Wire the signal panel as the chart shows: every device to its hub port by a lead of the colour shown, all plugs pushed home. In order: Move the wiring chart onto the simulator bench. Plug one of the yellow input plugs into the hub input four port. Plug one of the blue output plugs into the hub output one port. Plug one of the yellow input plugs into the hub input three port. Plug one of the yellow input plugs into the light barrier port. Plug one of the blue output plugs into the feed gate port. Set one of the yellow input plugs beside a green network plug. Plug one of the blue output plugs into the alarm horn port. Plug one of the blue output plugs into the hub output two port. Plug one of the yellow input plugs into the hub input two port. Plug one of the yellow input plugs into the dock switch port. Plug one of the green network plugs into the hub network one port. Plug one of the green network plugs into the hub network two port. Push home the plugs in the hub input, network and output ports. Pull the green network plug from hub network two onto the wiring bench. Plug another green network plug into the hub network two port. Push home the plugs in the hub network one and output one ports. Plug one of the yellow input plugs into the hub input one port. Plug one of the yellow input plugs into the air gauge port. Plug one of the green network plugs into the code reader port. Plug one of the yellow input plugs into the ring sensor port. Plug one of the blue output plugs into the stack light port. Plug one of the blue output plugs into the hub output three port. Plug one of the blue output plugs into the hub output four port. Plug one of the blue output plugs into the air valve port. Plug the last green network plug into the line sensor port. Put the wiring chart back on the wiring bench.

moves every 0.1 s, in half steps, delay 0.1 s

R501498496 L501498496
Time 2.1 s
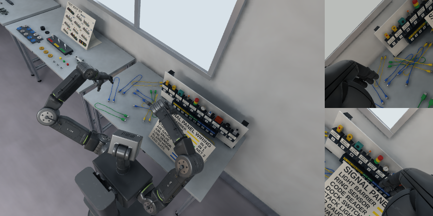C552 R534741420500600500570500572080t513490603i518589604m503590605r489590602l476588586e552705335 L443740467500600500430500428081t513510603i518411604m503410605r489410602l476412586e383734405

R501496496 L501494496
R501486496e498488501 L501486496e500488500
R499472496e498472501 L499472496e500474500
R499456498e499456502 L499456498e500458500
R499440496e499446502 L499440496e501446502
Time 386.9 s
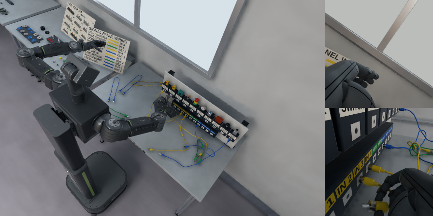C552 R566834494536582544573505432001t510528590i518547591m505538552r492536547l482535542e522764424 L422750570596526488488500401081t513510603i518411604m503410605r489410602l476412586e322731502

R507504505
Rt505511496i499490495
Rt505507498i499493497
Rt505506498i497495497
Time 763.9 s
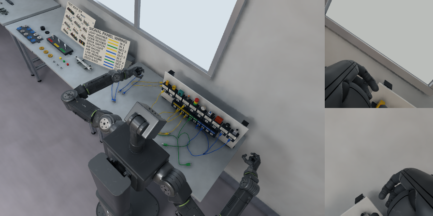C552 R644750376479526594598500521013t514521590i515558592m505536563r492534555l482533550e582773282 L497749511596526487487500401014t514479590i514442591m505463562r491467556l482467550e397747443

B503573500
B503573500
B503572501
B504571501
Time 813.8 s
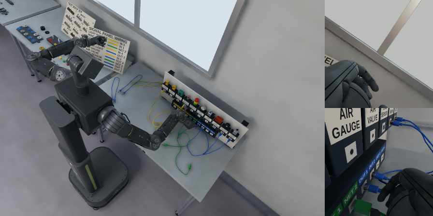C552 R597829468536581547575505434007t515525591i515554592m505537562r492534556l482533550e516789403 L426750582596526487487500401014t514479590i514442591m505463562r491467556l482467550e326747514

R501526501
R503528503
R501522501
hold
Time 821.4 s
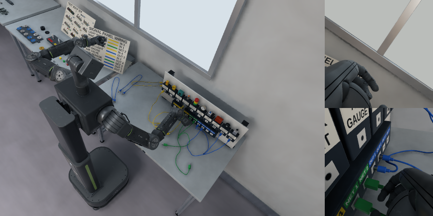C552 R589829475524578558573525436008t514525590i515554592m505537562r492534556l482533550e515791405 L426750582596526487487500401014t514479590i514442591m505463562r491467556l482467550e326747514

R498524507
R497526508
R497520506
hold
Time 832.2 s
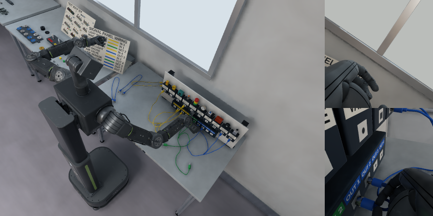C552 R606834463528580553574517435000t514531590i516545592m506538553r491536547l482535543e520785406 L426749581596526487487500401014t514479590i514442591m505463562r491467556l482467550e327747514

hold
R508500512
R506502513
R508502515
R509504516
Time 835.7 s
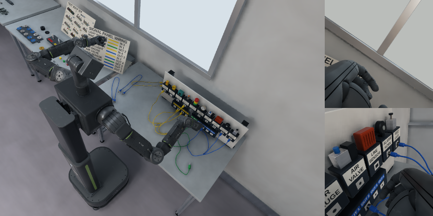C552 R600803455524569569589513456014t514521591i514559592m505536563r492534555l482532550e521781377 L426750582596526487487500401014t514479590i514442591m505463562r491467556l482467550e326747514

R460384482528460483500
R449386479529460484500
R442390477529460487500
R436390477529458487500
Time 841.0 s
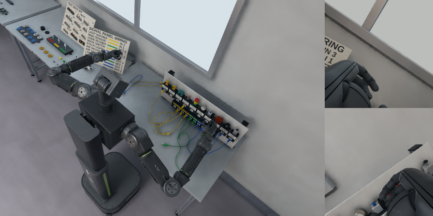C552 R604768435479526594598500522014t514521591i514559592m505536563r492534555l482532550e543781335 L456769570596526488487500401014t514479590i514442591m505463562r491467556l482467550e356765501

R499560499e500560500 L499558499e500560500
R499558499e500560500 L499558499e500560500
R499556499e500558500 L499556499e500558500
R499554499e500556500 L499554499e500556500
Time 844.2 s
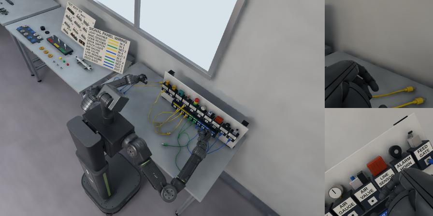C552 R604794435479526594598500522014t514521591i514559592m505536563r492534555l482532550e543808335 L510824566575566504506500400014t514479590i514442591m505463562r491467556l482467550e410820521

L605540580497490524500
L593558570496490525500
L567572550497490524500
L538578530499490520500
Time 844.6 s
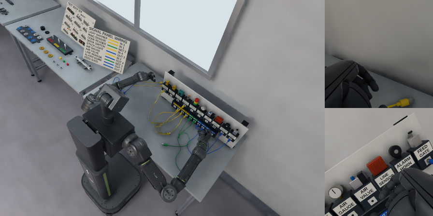C552 R604794435479526594598500522014t514521591i514559592m505536563r492534555l482532550e543808335 L527829579566575507511500401014t514479590i514442591m505463562r491467556l482467550e433815522

L515562514
L501542504498496507500
hold
hold
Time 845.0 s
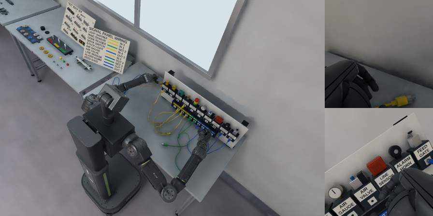C552 R604794435479526594598500522014t514521591i514559592m505536563r492534555l482532550e543808335 L532839583559580509514500401014t514479590i514442591m505463562r491467556l482467550e442814520

hold
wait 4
L496500501
hold
hold
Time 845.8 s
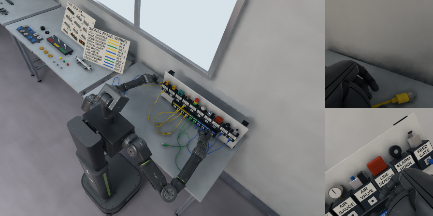C552 R604794435479526594598500522014t514521591i514559592m505536563r492534555l482532550e543808335 L531841583558581508515500401014t514479590i514442591m505463562r491467556l482467550e443814520

hold
hold
L521502505506512500500
L543506509508524500500
L556512511510530499500
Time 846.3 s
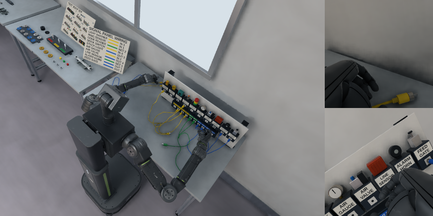C552 R604794435479526594598500522014t514521591i514559592m505536563r492534555l482532550e543808335 L532841583558581508514500401014t514479590i514442591m505463562r491467556l482467550e443814520

L550518511508526500500
L536526508507518499500
L522530504
L510528502
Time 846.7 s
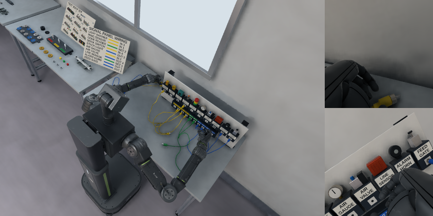C552 R604794435479526594598500522014t514521591i514559592m505536563r492534555l482532550e543808335 L540844585559581503500504400014t514479590i514442591m505463562r491467556l482467550e450811519

L506524500500502500500
hold
hold
Lr501499500
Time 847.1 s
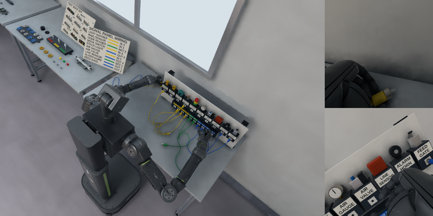C552 R604794435479526594598500522014t514521591i514559592m505536563r492534555l482532550e543808335 L542847585559581503498505400014t515479590i514442591m506463562r491467556l482467550e453810517

L500508500t500498500i500502500
Lt500496501i501505501
hold
Lt499497501i500505500r499500500
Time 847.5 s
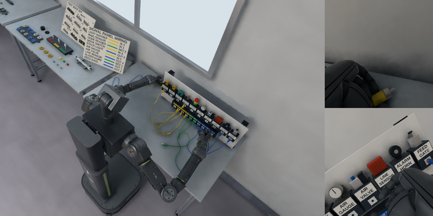C552 R604794435479526594598500522014t514521591i514559592m505536563r492534555l482532550e543808335 L542847585559581503498505400011t515477590i514444592m506463561r492466555l482467550e453810517

Lt499498500i500506499
Lt499498500
Lt499498500i501505500
Lt499500500i500501500
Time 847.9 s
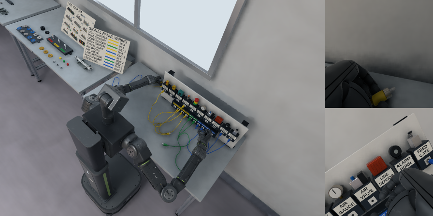C552 R604794435479526594598500522014t514521591i514559592m505536563r492534555l482532550e543808335 L542847585559581503498505400005t516475590i515450592m506464561r491466555l482467550e453810517

Lt499495498i501505497m500500499r500500499l500500499
Lt500491497i502509495m500500497r500500497l501500498
Lt500490496i502510494
Lt500490496m500500497l501500498
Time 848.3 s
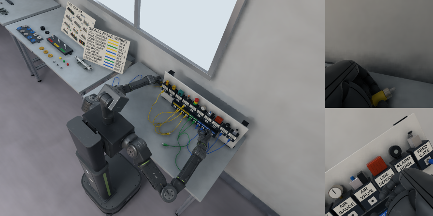C552 R604794435479526594598500522014t514521591i514559592m505536563r492534555l482532550e543808335 L542847585558581503498505400004t516474590i516452591m506463560r491466554l482467549e453810517

Li501509495m500500497r500500498l500500498
Lr500500498
Lm500500497r500500498l500500498
hold
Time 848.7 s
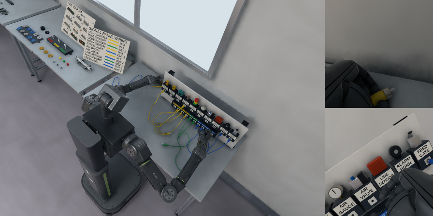C552 R604794435479526594598500522014t514521591i514559592m505536563r492534555l482532550e543808335 L542847585558581503497505400003t516473589i515453591m506463556r492466551l482467547e453810517

Lm500500498r500500498l500499498
hold
hold
Lm500499499r500499498l500499498
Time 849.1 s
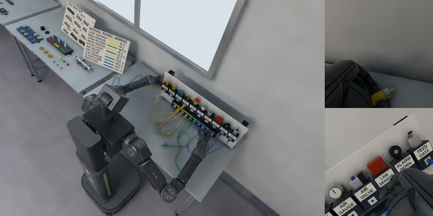C552 R604794435479526594598500522014t514521591i514559592m505536563r492534555l482532550e543808335 L542847585559581503497505400003t516473589i516453591m506463554r492466549l482466545e453810517

hold
hold
hold
hold
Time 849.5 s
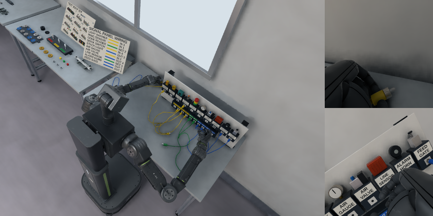C552 R604794435479526594598500522014t514521591i514559592m505536563r492534555l482532550e543808335 L542847585559581503497505400003t516473589i516453591m506462553r492466547l482465543e453810517

Lr500499500
L493494498t500489496i502511495
L487474498i502511494
L470446497r500499499e455500525
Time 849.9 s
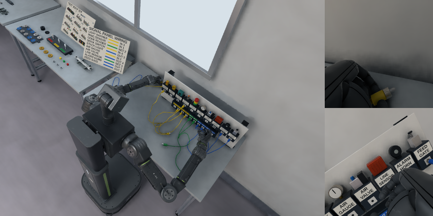C552 R604794435479526594598500522014t514521591i514559592m505536563r492534555l482532550e543808335 L542847585559581503497505400003t516473589i516452591m506462553r492465547l482465543e453810517

L445414496t501490496i501510494
L422396495t502492496i500509495
L407388492t502490496
L398388492499500493500t502489495i500511494
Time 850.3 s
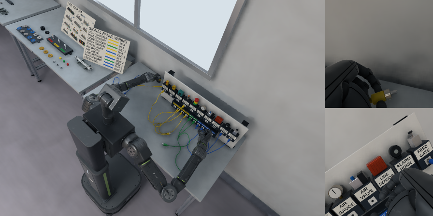C552 R604794435479526594598500522014t514521591i514559592m505536563r492534555l482532550e543808335 L536838585559581503498505400003t514473590i517453591m506462553r492464547l482465543e444811521

L390392492498502483500i502511494
L386396493496502471500
L380400492495502464500i499511493e368498512
L377400492495502462500e367492505
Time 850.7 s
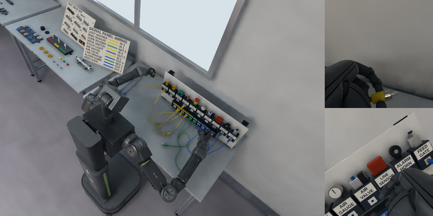C552 R604794435479526594598500522014t514521591i514559592m505536563r492534555l482532550e543808335 L521821584564577503499505400003t514473590i519453592m506462553r492464547l482465543e427811526

L377402492494502460500e367486499
L379402491494504460500t503488495i502510494
L380404490494504460500
L386406490495504462500
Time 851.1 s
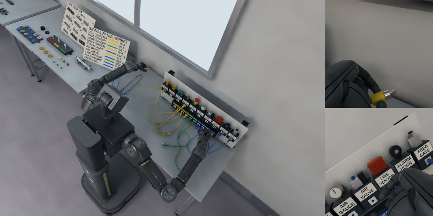C552 R604794435479526594598500522014t514521591i514559592m505536563r492534555l482532550e543808335 L503806583578562501499502400003t514473590i516453591m506462553r492464547l482465543e407810526

L396412492498502464500
L404418492499502469500i499511493
L413422493499502472500
L415424493497502473500
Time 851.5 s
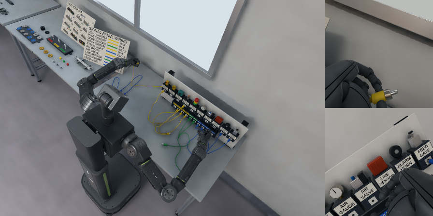C552 R604794435479526594598500522014t514521591i514559592m505536563r492534555l482532550e543808335 L487793582588547499498501400003t515473590i519453592m506462553r492464547l482465543e390806523

L418426493498502474500
L418426493498500474500t504488495
L421426493501500475500
L421426493501500475500
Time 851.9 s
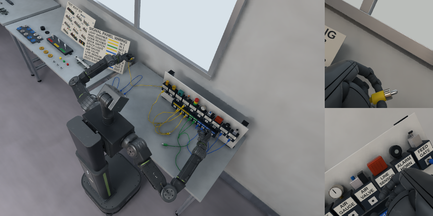C552 R604794435479526594598500522014t514521591i514559592m505536563r492534555l482532550e543808335 L475781581594534498498500400003t515473590i518453592m506462553r492464547l482465543e378800519

L423428492500502476500
L428434492500502479500
L438444494500500482500
L453460496501500486500
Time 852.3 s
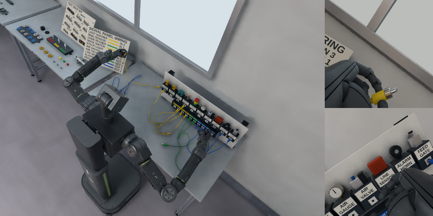C552 R604794435479526594598500522014t514521591i514559592m505536563r492534555l482532550e543808335 L464770580598522497497500400003t516473590i518453592m506462553r492464547l482465543e370798515

L472476496
L486488496500500494500t503490495i499510494
Lt502494497i498506496
Lt501495498i498505497
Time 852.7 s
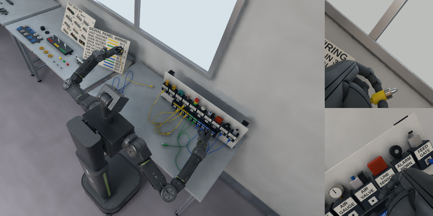C552 R604794435479526594598500522014t514521591i514559592m505536563r492534555l482532550e543808335 L458765580599516497497500400003t516473590i518453592m506462553r492464547l482465543e370801513

hold
Li501504498
hold
L499498499
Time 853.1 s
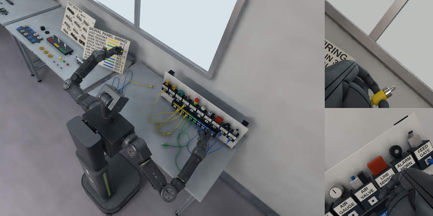C552 R604794435479526594598500522014t514521591i514559592m505536563r492534555l482532550e543808335 L458765580599515498497500400004t517474590i516453591m506462553r492464547l482465543e370801513

L500498497
hold
L500498497
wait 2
R499496499 L499496499
R499488499e500488500 L499488499e497482500
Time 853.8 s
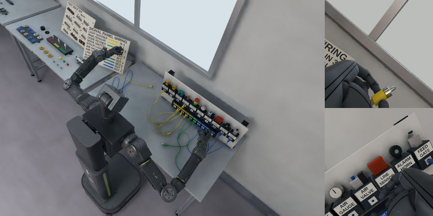C552 R604794435479526594598500522014t514521591i514559592m505536563r492534555l482532550e543808335 L458765580599515498497500400004t517474590i516452592m506462553r492464547l482465543e370801513

R499476499e500474500 L499474499e497470500
R499460499e500458500 L499460499e497456500
R497446497e500448500 L499446499e499446501
R499432499e503440500 L499432499e500434503
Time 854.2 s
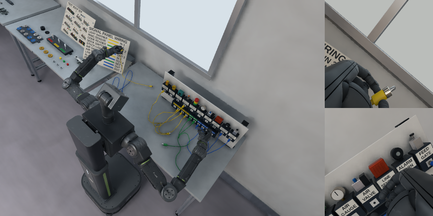C552 R604791435479526594598500522014t514521591i514559592m505536563r492534555l482532550e543805335 L458762580599515498497500400004t517474590i516452592m506462553r492464547l482465543e370797513

R499428499e503436500 L499428499e500432503
R499432499e503436500 L499432499e500434503
R499436499e501438499 L500436497e500438500
R499438499e500440500 L499438496e500438500
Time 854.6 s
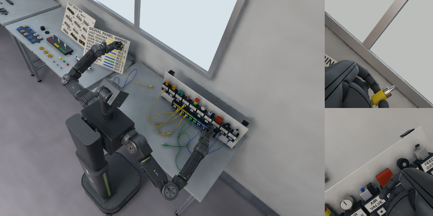C552 R604781435479526594598500522014t514521591i514559592m505536563r492534555l482532550e544796335 L458752580599515498497500400004t517474590i516452592m506462553r492464547l482465543e370788513

R499438499e500438500 L497438497e500438500
R499438499e500438500 L497438497e500438500
R499438499e500438500 L499438499e500438500
R499438499e500438500 L499438499e500438500
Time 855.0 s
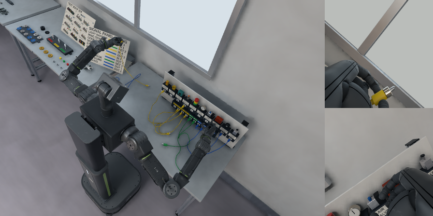C552 R604772435479526594598500522014t514521591i514559592m505536563r492534555l482532550e544787335 L458743580599515498497500400004t517474590i516452592m506462553r492464547l482465543e369778513

R499436499e500438500 L499436499e501436501
R497436497e500438500 L499436499e500436500
R497436497e500438500 L499436499e500438500
R497438497e500438500 L497438497e500438500
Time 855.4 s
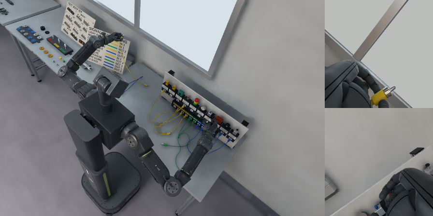C552 R604763435479526594598500522014t514521591i514559592m505536563r492534555l482532550e544778335 L458733580599515497497500400004t517474590i516452592m506462553r492464547l482465543e369769513

R499438499e500438500 L497438497e500438500
R499442499e500438500 L497442497e500442500
R499450499e497444500 L499450499t499494498i500505498e501448499
R499464499e497456500 L499464499e501462499
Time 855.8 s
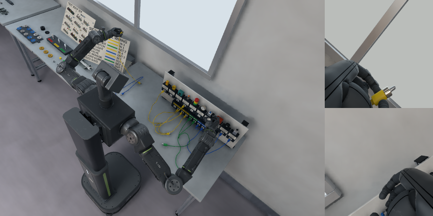C552 R604753435479526594598500522014t514521591i514559592m505536563r492534555l482532550e544768335 L458724580599515498497500400004t517474590i516452592m506462553r492464547l482465543e369760513

hold
hold
hold
hold
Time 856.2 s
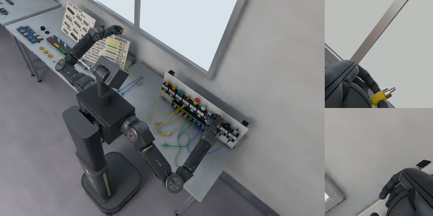C552 R604749435479526594598500522014t514521591i514559592m505536563r492534555l482532550e543763335 L458720580599515497497500400004t516473590i515452592m506462553r492464547l482465543e370755513

hold
hold
hold
hold
